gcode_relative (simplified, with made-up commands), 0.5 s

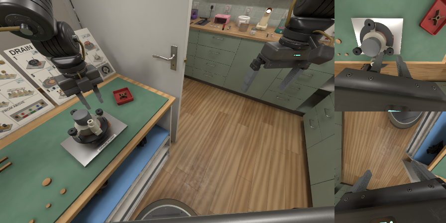R 425 -318 1124, 0 0 -100, 0 100 0, 110. L 476 243 1041, 0 0 -100, 66 -75 0, 36. Camera 130 -4 1359, 67 -4 -74, -6 -100 0

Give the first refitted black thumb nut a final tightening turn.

T1 G91 G1 X0.0 Y-0.1 Z0.0
T2 G91 G1 X0.3 Y-0.7 Z-7.7 A0.3 B0.0 C-0.7 S36.0
